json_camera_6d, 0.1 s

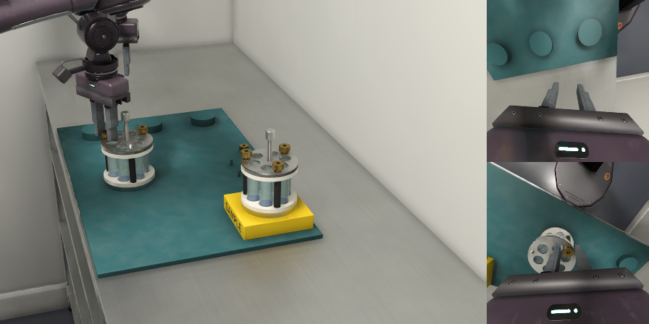R -277 -61 1556, 0 90 44, -75 -29 59, 28. L -302 -219 1840, 0 90 44, -100 1 -3, 35. Base. Camera 748, 0 -90 -44
{"right": {"position": [-0.277, -0.061, 1.556], "rotation": [-0.658, 0.328, -0.677, -0.753, -0.290, 0.591], "gripper": 0.028}, "left": {"position": [-0.302, -0.219, 1.840], "rotation": [0.030, 0.439, -0.898, -1.000, 0.011, -0.028], "gripper": 0.035}, "base": [0.000, 0.000, 0.000]}

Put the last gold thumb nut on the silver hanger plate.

{"right": {"position": [-0.277, -0.065, 1.554], "rotation": [-0.658, 0.328, -0.678, -0.753, -0.290, 0.590], "gripper": 0.028}, "left": {"position": [-0.298, -0.218, 1.838], "rotation": [0.043, 0.438, -0.898, -0.999, 0.016, -0.040], "gripper": 0.035}, "base": [0.000, 0.000, 0.000]}
